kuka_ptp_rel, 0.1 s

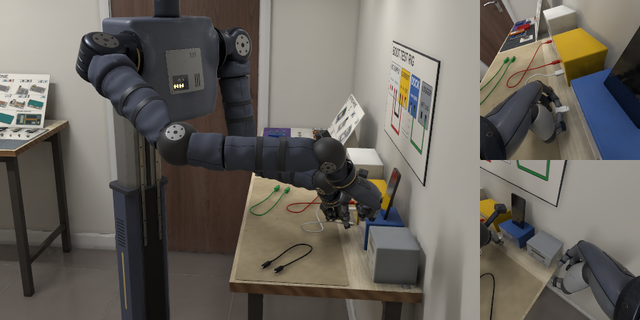R joints 61 5 -58 50 79 -61 -13, 623 64 199, -29 23 -93, 65 76 -2, 11, tips 15 29 124, 15 66 126, 6 43 74, -10 40 66, -22 39 60. L joints 9 -1 -3 83 -39 -102 139, 455 335 26, 32 23 -92, 67 -74 5, 2, tips 15 -34 106, 19 -57 108, 7 -45 63, -10 -43 56, -22 -42 51. Torso joints 837. Base. Camera 1165 -930 685, -64 70 -30, 74 67 1

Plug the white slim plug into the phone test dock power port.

R: PTP_REL {A1 -0.03, A2 0.06, A3 -0.02, A4 0.15, A5 -0.03, A6 0.00, A7 0.09}
R: GRIP(10.7)
L: PTP_REL {A1 0.52, A2 -0.08, A3 0.50, A4 -0.50, A5 0.10, A6 -0.08, A7 0.37}
L: GRIP(0.0)
